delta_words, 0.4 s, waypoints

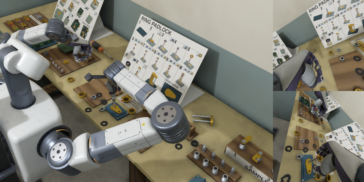R -87 856 1003, 2 100 3, -11 -3 99, 40, tips 15 19 124, 21 74 125, 4 75 125, -13 75 122, -27 77 109. L -235 833 1223, 12 99 -10, -64 0 -77, 9, tips 18 -30 107, 18 -63 108, 6 -45 63, -10 -43 56, -22 -42 51. Base. Camera 952, 1 64 77, 100 -1 0

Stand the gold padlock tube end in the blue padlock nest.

R up 26 tipaway 0 close 1t500500500i500500500m500499500r500500500l500500500 L right 0 tipaway 0 close 9t500497498i501506497m500500500r500500500l501501500 B500500500
